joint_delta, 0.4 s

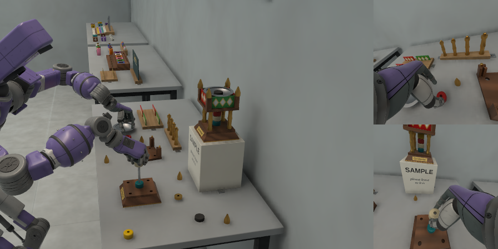R joints 106 37 -64 95 57 -67 65, 639 -65 141, 3 41 -91, 100 -5 1, 13, tips 16 27 124, 16 67 125, 6 45 63, -10 43 56. L joints 91 84 -67 124 44 -79 107, 483 396 62, 19 -13 -97, -54 -84 0, 25, tips 15 -19 124, 15 -75 125, 6 -43 74, -10 -40 66. Torso joints 336. Base. Camera 929 -1289 833, -9 91 -40, 99 11 2

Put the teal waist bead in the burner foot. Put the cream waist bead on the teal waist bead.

R455506471495461558511487t502518495i503481494m500500500r500500500 L501501501501501499500501t500500500i500500500m500500499r500500500 B500500500
